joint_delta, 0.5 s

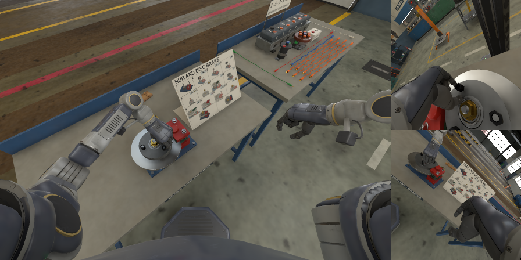R joints 96 86 -89 113 106 -60 -33, 382 -311 311, 0 0 -100, 71 71 0, 16, tips 15 25 124, 15 69 125, 6 44 74, -10 40 66, -22 39 59. L joints 43 46 -73 76 80 -95 -94, 422 141 134, 0 0 -100, 51 86 0, 10, tips 14 -30 124, 15 -66 126, 7 -44 74, -10 -40 66, -21 -39 60. Torso joints 728. Base. Head 0 57. Camera 106 -3 756, 54 0 -84, 0 -100 0

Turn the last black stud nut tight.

R496499499496500500499499t500500500i500500500m500500500r500500500l501501499 L468496510494492509518501t501501501i500501500m500500499r500500500l500500500 B500500500
